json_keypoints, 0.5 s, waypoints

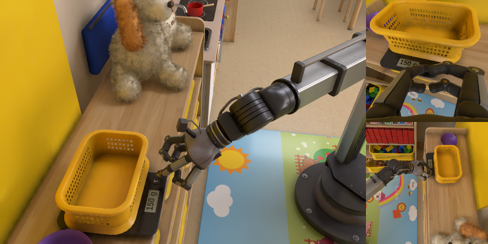R 965 -101 794, 70 -37 -62, -47 -88 0, 0, tips -1 0 147, 18 11 108, -18 11 108, -18 -11 108. Camera 1237 354 1397, -45 -61 -65, -81 59 0
{"arm": {"points": [881.6, -56.8, 868.0, 969.8, -92.0, 794.0, 960.5, -109.7, 794.0], "thumb": [-0.5, -0.3, 146.9], "index": [18.4, 11.3, 108.3], "middle": [-18.4, 11.1, 108.4], "ring": [-18.4, -10.9, 108.4]}}

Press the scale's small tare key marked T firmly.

{"arm": {"points": [811.8, -19.6, 887.1, 910.2, -59.9, 830.7, 900.8, -77.7, 830.6], "thumb": [0.5, -0.3, 146.9], "index": [18.4, 11.1, 108.1], "middle": [-18.4, 11.6, 108.5], "ring": [-18.4, -10.9, 108.8]}}
